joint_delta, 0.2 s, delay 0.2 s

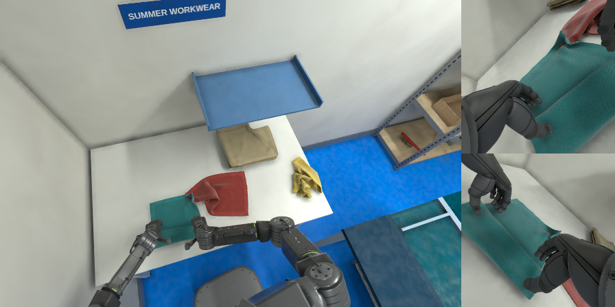R joints 35 14 -77 90 5 -74 82, 442 34 57, -7 9 -99, 100 -5 -8, 43, tips 13 11 105, 18 67 106, 3 67 105, -11 68 102, -23 70 92. L joints 45 43 -83 85 35 -38 48, 508 188 34, -12 -2 -99, -96 26 11, 40, tips 13 -13 104, 18 -66 106, 3 -65 105, -11 -66 103, -24 -67 92. Torso joints 871. Base. Camera 213 36 1214, 40 -25 -88, -43 -90 6

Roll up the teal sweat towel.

R491498495499484500511498t500501500i500499500m500499500r500499500l500499500 L500521500530500501495502t500501500i500499500m500500501r500499500l500500500 B500500500
